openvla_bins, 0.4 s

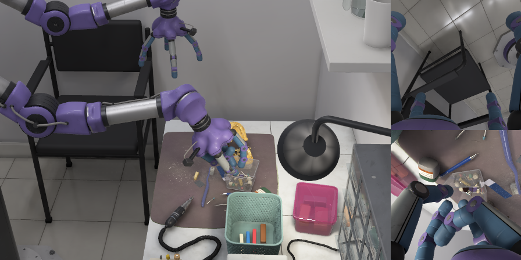R 111 109 1755, 51 68 53, -9 -57 82, 20, tips 0 -20 179, -26 0 114, 0 20 179, -22 0 179. L -93 -265 2233, 2 82 57, 16 56 -81, 195, tips 0 110 179, 110 0 179, 0 -110 179, -110 0 179. Camera 1186, -2 -82 -57

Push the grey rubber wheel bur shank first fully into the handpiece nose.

123 156 105 128 180 152 26 128 128 128 128 128 128 128 128 128 128 128 128 128 128 128 128 128 128 255 128 128 128 128 128 128 128 128 128 128 128 128
